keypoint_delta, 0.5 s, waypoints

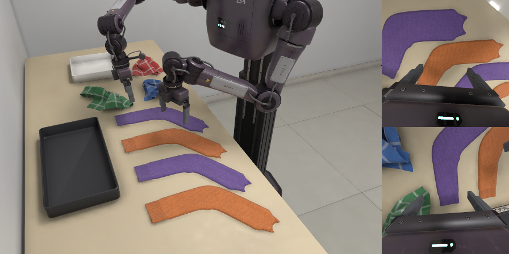R -253 701 1172, 16 98 -12, 31 -17 -94, 110. L -62 697 1018, 0 100 0, 72 0 -69, 110. Base. Camera 803, 0 60 80, 100 0 0

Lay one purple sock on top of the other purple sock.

R507497466477492516488515517 L500500500 B500500500
